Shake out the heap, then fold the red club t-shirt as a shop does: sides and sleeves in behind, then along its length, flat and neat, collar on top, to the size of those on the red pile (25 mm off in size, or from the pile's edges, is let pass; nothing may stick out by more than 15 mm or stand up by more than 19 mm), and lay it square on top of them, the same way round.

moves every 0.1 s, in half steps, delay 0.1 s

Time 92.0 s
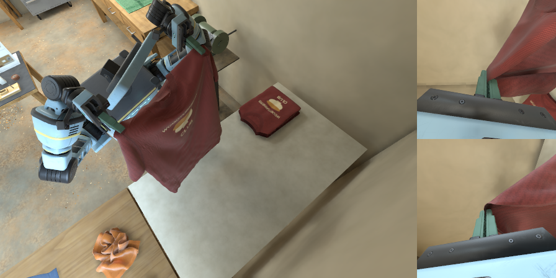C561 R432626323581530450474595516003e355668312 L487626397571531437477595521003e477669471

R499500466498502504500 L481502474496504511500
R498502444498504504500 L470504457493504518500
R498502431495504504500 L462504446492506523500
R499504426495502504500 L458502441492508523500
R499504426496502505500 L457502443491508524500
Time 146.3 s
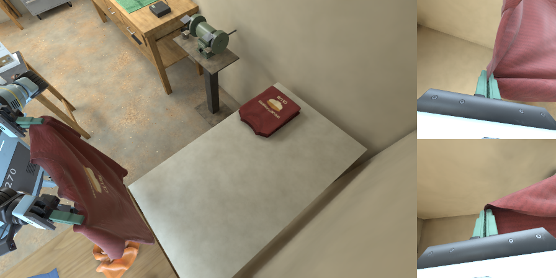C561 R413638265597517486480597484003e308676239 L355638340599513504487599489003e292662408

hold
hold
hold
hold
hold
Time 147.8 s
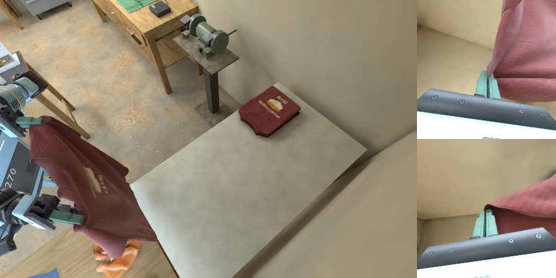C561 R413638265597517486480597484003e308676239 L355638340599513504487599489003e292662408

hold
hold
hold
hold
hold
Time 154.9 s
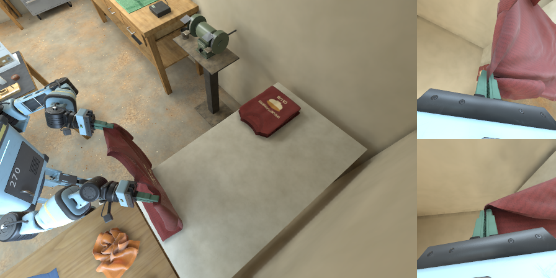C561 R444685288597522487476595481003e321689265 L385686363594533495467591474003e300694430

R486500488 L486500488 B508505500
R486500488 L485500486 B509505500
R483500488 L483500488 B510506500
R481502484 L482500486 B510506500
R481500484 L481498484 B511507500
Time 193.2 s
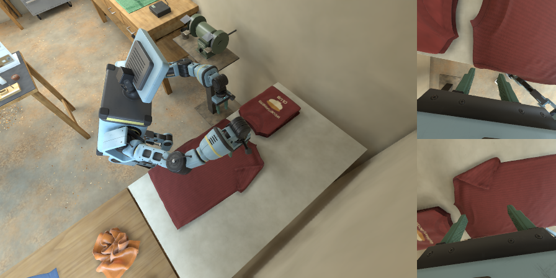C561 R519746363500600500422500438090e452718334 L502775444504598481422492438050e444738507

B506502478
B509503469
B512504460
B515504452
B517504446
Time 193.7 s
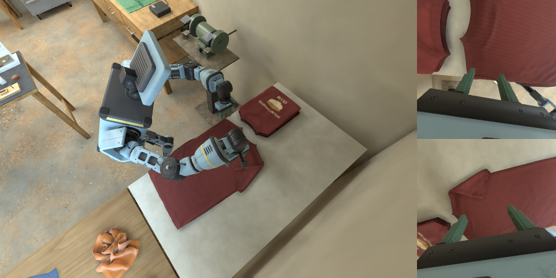C561 R514746341500600500413500450090e444718324 L509775424501598481413492451050e459738496

B518505439
B519505433
B521505428
B522506425
B523506422
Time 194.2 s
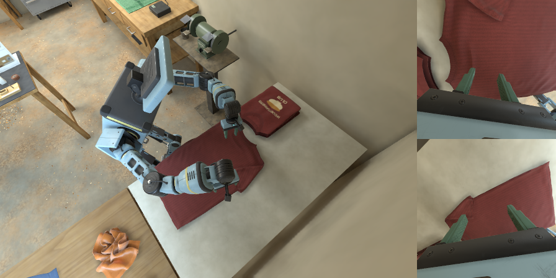C561 R498746308500600500404500473090e425718307 L513775390497598481404492473050e484738470

B524506420
B524506419
B524506420
B524506421
B523505423
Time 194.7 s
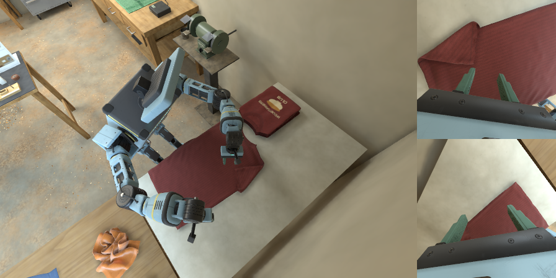C561 R465746271500600500400500506090e399718295 L506776343491598483401492506050e503738432

B521505427
B520505432
B518505438
B516505444
B514504452
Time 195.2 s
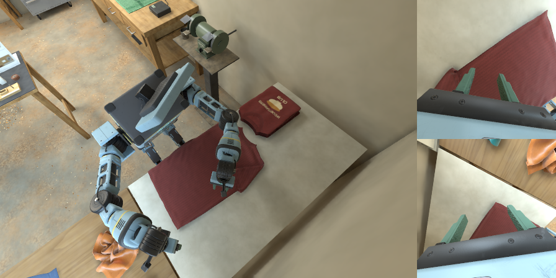C561 R434746251501600500404500529090e374718291 L491776312487598486405492530050e510738397

B512503459
B510503468
B507502476
B504501485
hold
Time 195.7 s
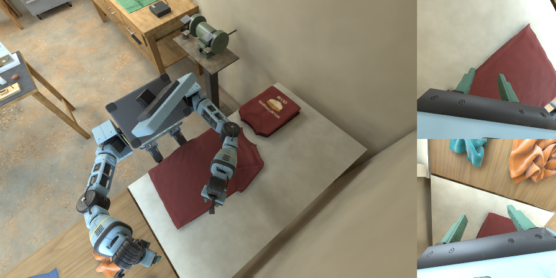C561 R421746246500600500408500538090e363718291 L483776301486598487408492538050e510738381

hold
hold
hold
hold
hold
R506508511500504500500 L512500516502506499500
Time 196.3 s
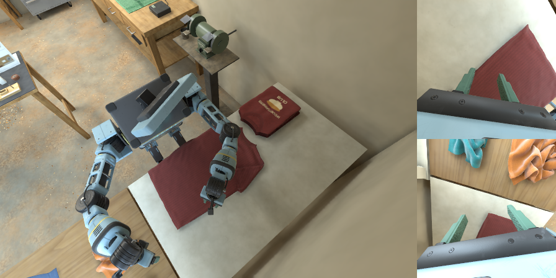C561 R421746246500600500408500539090e363718291 L483776301486598487408492539050e510738381

R511518522500510500496e483500500 L525500534500514497500
R518530534500516500500e482492499 L539500551501522494500
R523536543500520500497e482498499 L548502564502530493500
R523540548500522500500e483510498 L553502570502532493500
R523540548502522499497 L556502571502532493500
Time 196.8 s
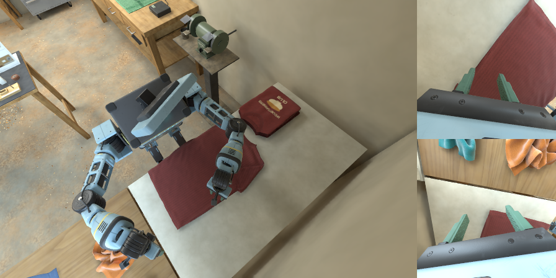C561 R426754255500600499415500552083e359719290 L494776315488599491418496558050e521740392

R523538548502522499500 L556500571504532492500
R524538545500522500500 L553502570504532492500
R525538546500522500500 L553500570502532493500
R525540546500522500495 L555500569502532493500
R523538548500522500500 L555502569504532492500e530494560
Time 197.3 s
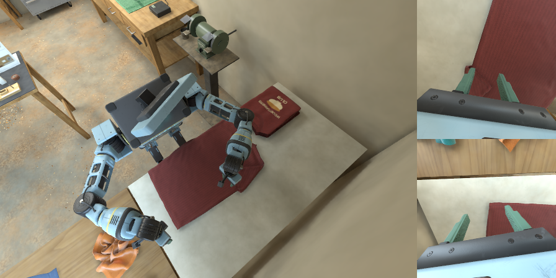C561 R432765268500600499427501569075e358723289 L509776334493600496439499579050e532741409

R523540548502522499497 L553502570504532492500e528492564
R524538545502520499500 L553500570504530495500e525496566
R524538545500520500500 L552500566504530495500
R518530537501518502500 L543502553502524493500
R514520525500512500500 L531500537502518496500
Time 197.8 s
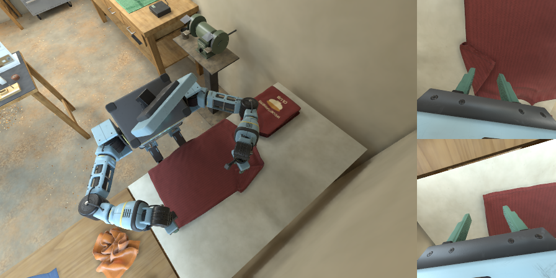C561 R439775280500600500442500582072e361727289 L524776352499600500464500593050e538740426

R507512512500506500500 L514500519502510499500
L505500506
hold
hold
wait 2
R500514500500500500495 L499512496500502500500
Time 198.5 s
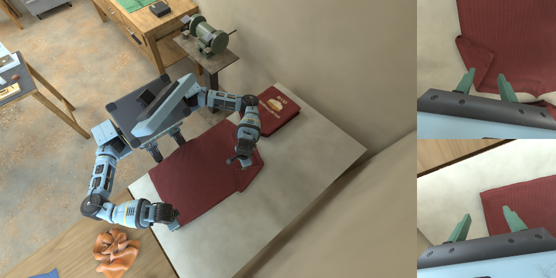C561 R440776282500600500444500583072e362728289 L526776354500600500468500595050e539740428

R500530503500500500489 L498528491500506500497
R498548504 L499546486500508500500
R498560504500500500493 L498556481499510498497
R498568504e499524498 L498562481499512498500
R499568506502502499494 L498562481500514500500
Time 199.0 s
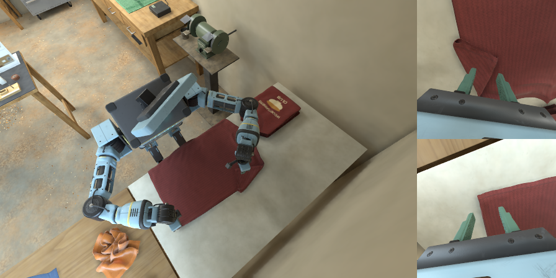C561 R439792283500600500445500583048e361734289 L525790350500600500477500597047e538746426

R499566506 L498560481500512500500e494520489
R499564506500502500496 L497558482500512500500e494518489
R500552503 L499548486499510498497e496516491
R500536503 L500536490500506500500
R500518503 L499516496
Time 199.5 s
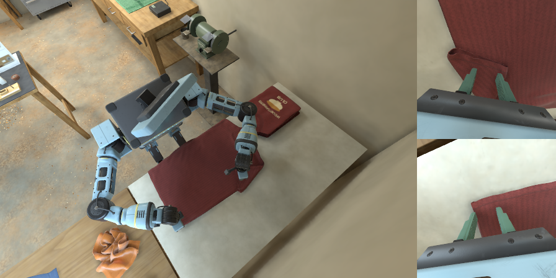C561 R439805284500600500446500584044e362741289 L525803346500600500485500599044e536751423

L499504498
hold
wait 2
R500504500
R500506500
R500508500
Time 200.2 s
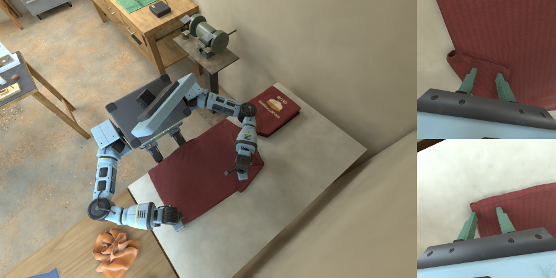C561 R439806284500600500446500584044e362741289 L525803346500600500486500599044e536751422

R500508500
R500508500
R500506500
R499506498
R500506500
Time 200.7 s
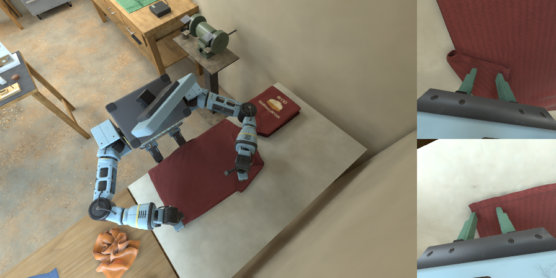C561 R439808284500600500446500584044e362742289 L525803346500600500486500599044e536751422

R500506500
R500506500
R500508500
R500506500500500500493
hold
hold
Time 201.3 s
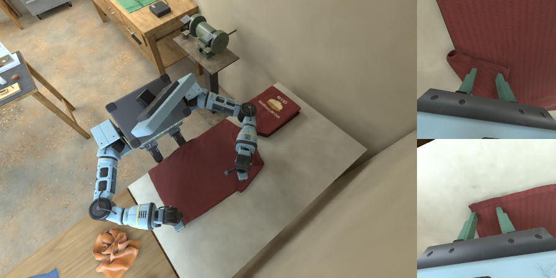C561 R439808284500600500446500584037e362742289 L524803346500600500486500599044e536751422

hold
R499506498500500500495
hold
hold
hold
R500506500500500500493
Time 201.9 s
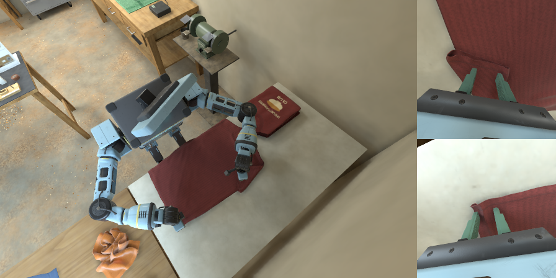C561 R439808284500600500446500584032e362742289 L525803346500600500486500599044e536751423

hold
hold
hold
R499508498500500500495
hold
R497506500
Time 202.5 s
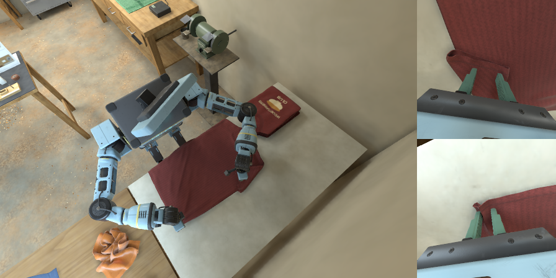C561 R439808284500600500446500584021e362742289 L525803346500600500486500599044e536751423

hold
R499506498500500500494
hold
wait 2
R499506498498500501494
hold
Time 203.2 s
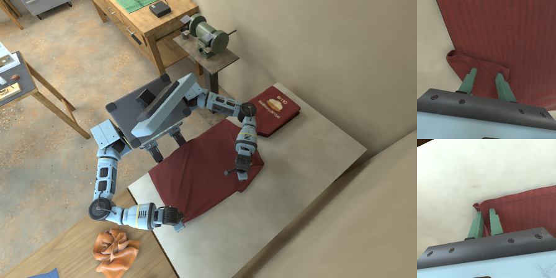C561 R439808284500600500446500584010e362742289 L525803346500600500486500599044e536751422

R500508500500500500500
hold
R499506498500500500497
hold
hold
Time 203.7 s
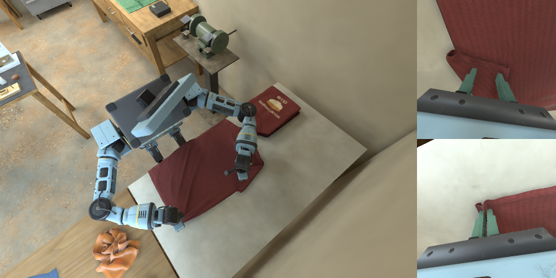C561 R439808284500600500446500584005e362742289 L525803346500600500486500599044e536751422

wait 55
L502504499
L502508499
L500512500
L499512498
L500510500
L500506500
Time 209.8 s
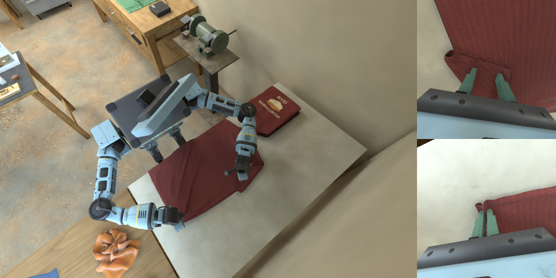C561 R439808284500600500446500584005e362742289 L525805346500600500486500599044e536752423

hold
L499502498
hold
L502502499
L502502499
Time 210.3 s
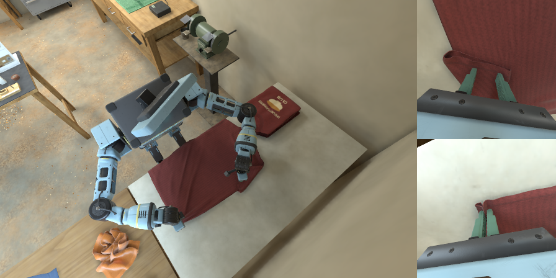C561 R439808284500600500446500584005e362742289 L525806346500600500486500599044e536752423

L500504500
hold
hold
L502502499
hold
hold
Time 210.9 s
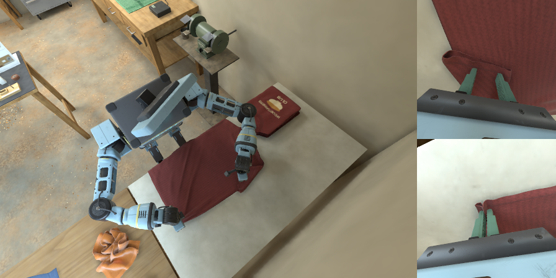C561 R439808284500600500446500584005e362742289 L525807346500600500486500599044e536753423

L499502498
hold
L500504500
hold
L502502499
hold
L499502498
